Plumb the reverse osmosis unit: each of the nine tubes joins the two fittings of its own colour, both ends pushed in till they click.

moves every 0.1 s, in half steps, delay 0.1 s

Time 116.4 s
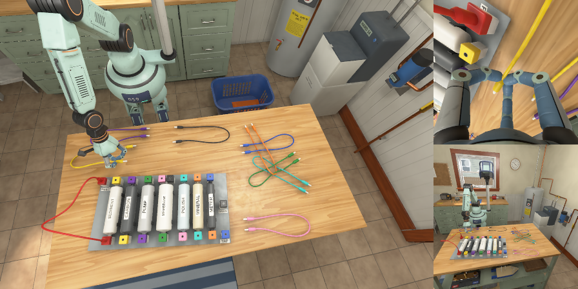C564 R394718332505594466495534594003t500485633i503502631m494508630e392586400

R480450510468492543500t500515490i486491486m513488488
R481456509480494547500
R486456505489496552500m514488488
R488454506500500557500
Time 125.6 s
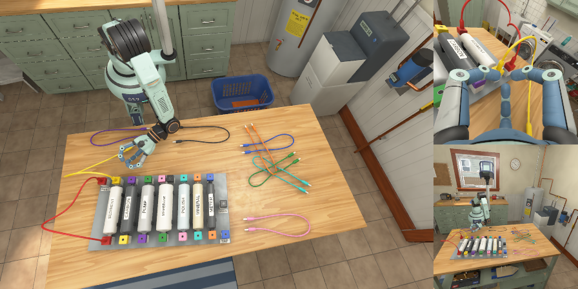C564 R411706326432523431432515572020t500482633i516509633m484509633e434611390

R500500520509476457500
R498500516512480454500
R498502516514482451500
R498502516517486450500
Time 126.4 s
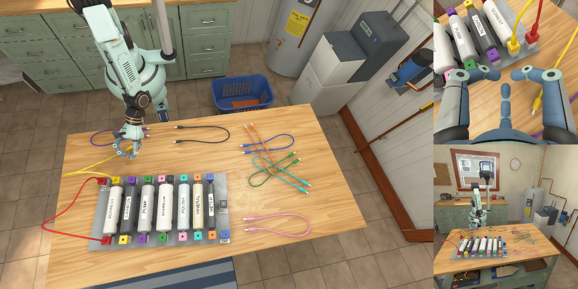C564 R412708333482569430438547563020t500482633i516509633m484509633e411585406

R498504516537496460500
R498504516539494467500
R498504516542494474500
R501504516545494476500
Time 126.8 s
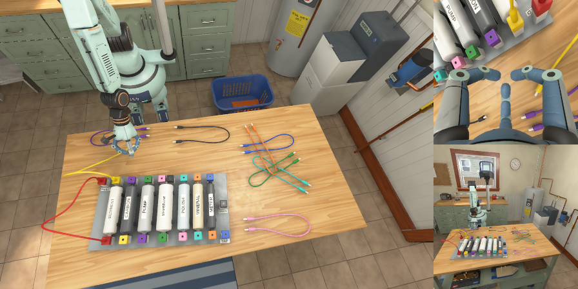C564 R412709338507589455449542575020t500482633i516509633m484509633e399579411

R504504515547492480500
R504506515551490485500
R502508514552488496500
R501516518545486506500
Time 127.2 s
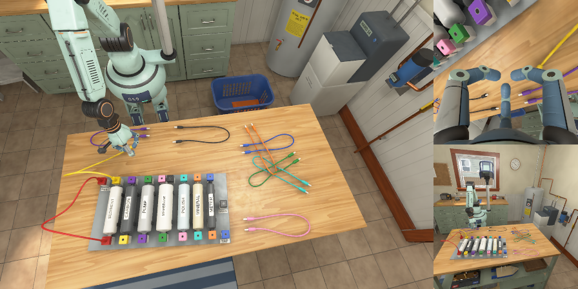C564 R413711342517598490447518583020t500482633i516509633m484509633e397583404

R503532532534490511500
R504542538521494508500
R504546535
R503536522
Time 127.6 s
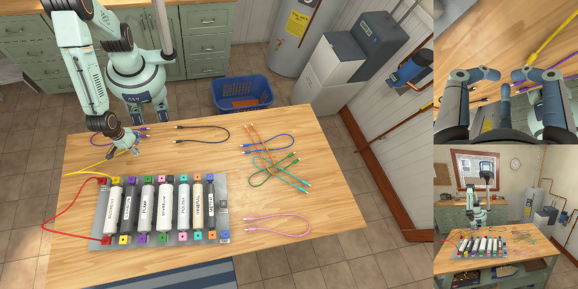C564 R413719349511599508442500581020t500482633i516509633m484509633e399588398

R502522511
R501510506
hold
hold
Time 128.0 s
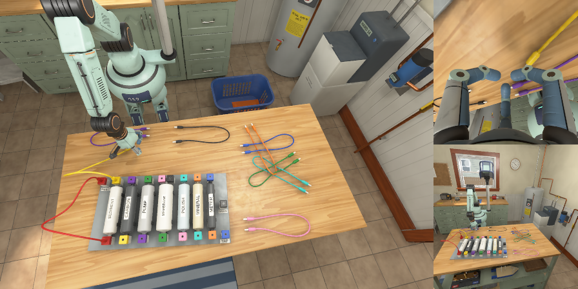C564 R414722351512599508442500581020t500482633i516509633m484509633e399589397

hold
R474506505492490511500t500497500i503502500m497502500
R447510511483478523500
R439512512478474526500
R443514510478476526500
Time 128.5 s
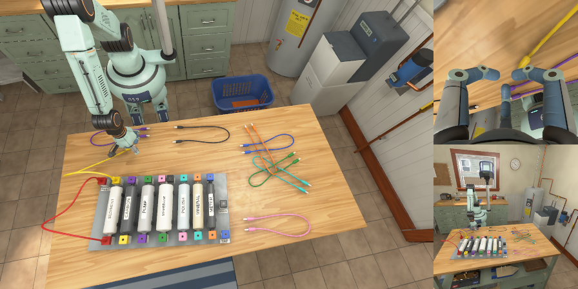C564 R408723352503600503436500577024t500480633i517510633m483510633e399588398

R460524507485484516500
R480532503
R492526501
R496512499
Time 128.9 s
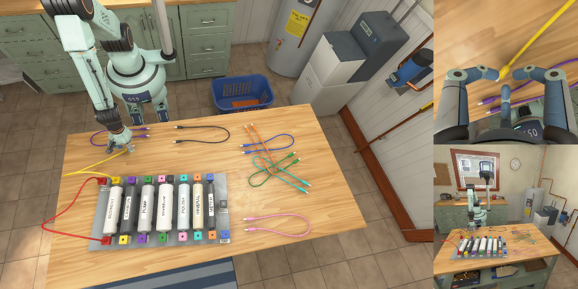C564 R399728353493599492427500569026t500479633i518511633m482511633e399588398

R497504500499500502500
R500502500
hold
hold
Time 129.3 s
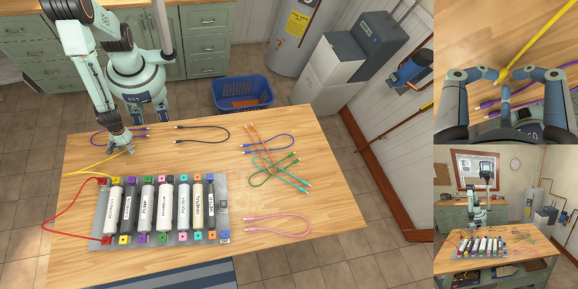C564 R398730353492599492427500569026t500479633i519511633m481511633e399589397

hold
R500502500505504496500
R500506500512510487500
R501510498514510485500
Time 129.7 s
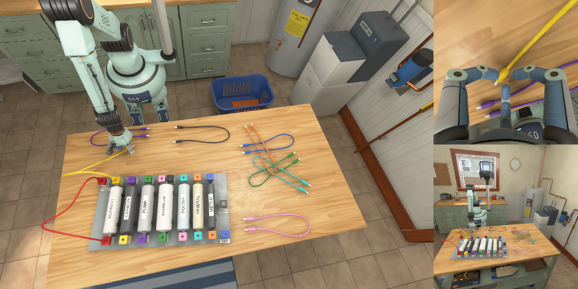C564 R399730353494600494429499570026t500479633i519511633m481511633e399590396

R501510496
R501508498
R502510501
R499510502
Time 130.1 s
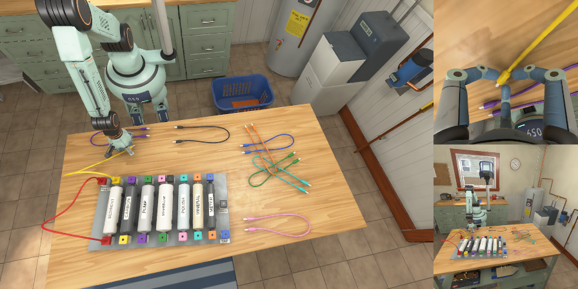C564 R399733353499600499431500572026t500479633i519511633m481511633e397592393

R500508500
R500504500
R500502500
hold
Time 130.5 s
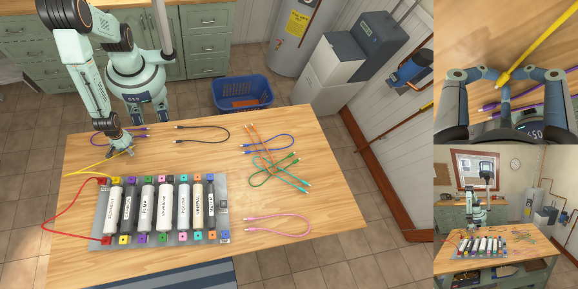C564 R399734353499600499431500572026t500479633i519511633m481511633e397593392

hold
hold
Rt500506500i495497500m505497500
hold
Rt500505500
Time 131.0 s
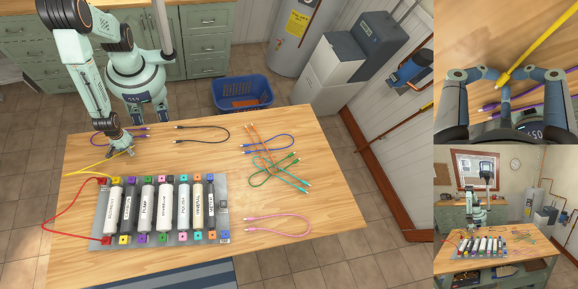C564 R399734353499600499431500572021t500482633i516509633m483510633e397593392

Rt500499500i495497500m501499500
Ri495497500m500500499
Ri495497499
Ri495497499
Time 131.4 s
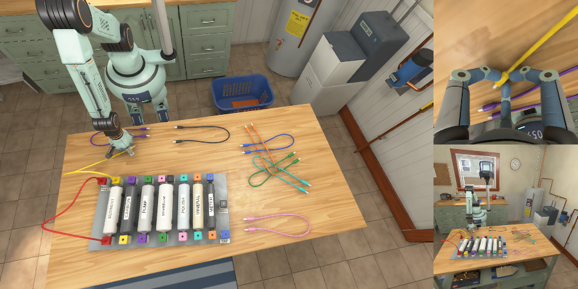C564 R399734353499600499431500572015t500482633i511506633m485509633e397593392

Ri495497500
Rt500501499i499499499m501499499
Rt500505498i496498496m505497497
Ri496498496
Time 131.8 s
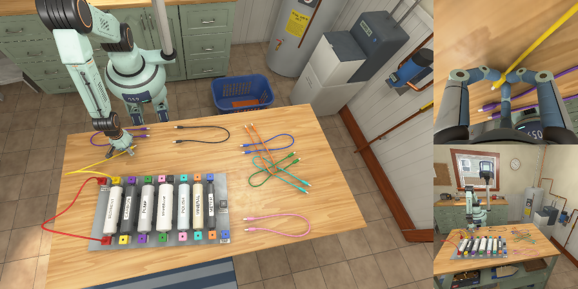C564 R399734353499600499431500572013t500482633i508505633m486508632e397593392

hold
Rt500504498i496497497m504496498
Rt500505498i496496497
Rt500506497i495496496m504495497
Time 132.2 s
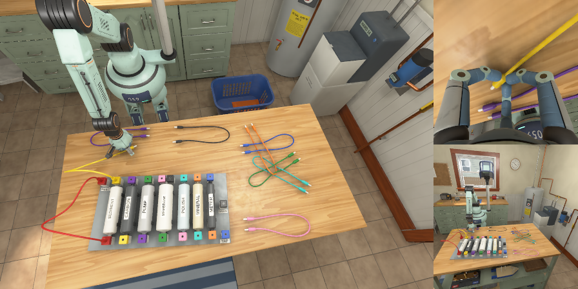C564 R399734353499600499431500572009t500483633i506505631m489508631e397593392

Rt500507496m505495496
Rt500508496i494495495m506494496
Rt500508495i493494494
Rt500509495m506493496
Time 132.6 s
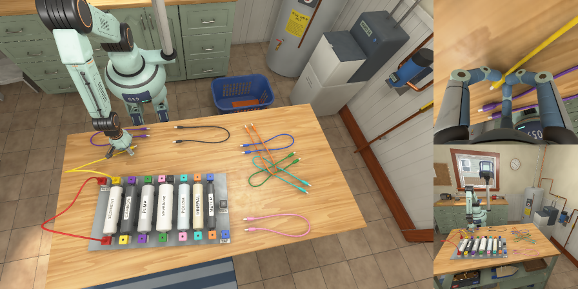C564 R399734353499600499431500572007t500484633i505505631m491509630e397593392

Rt500510494i493494494m506493495
R500498500t500511494i492494494m507492495
R500494500t500511493i491493493m508492494
R500488500t500512493i491493492m509491493
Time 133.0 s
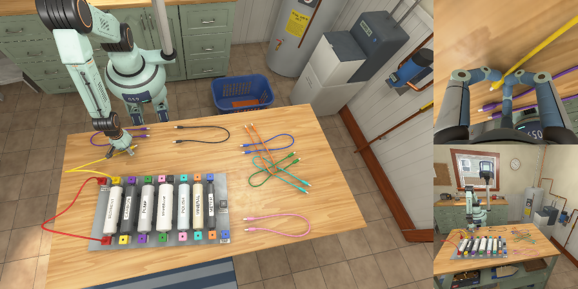C564 R399733353499600499431500572006t500484634i504504631m492509631e397593393

R500482500i490493491m509491492
R500474500t500513492
R500466500
R500470500i492494493m509491493
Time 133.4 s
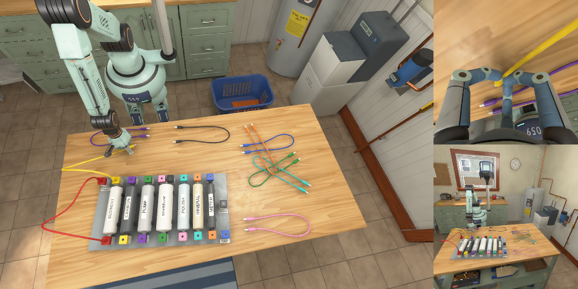C564 R399730353499600499431500572003t500484634i502502630m493509630e397590395

R500486500t500513491
hold
R500500500
Ri491494493
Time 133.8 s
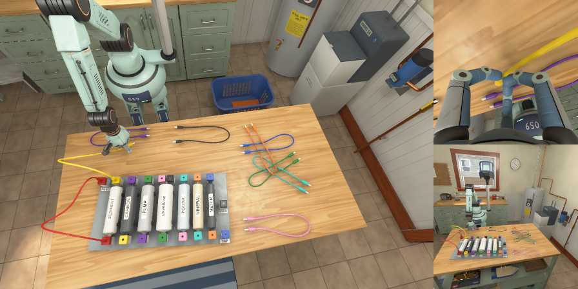C564 R399726353499600499431500572003t500484635i502502630m493508630e396588398

hold
hold
Rm509490493
hold
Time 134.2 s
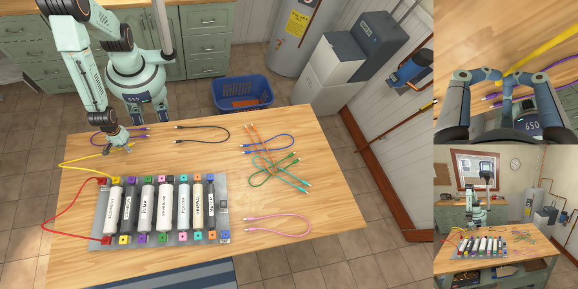C564 R399726353499600499431500572003t500484635i502502630m493508631e396588398

Rt500514491
hold
hold
Rt500514490i491494492m510490492
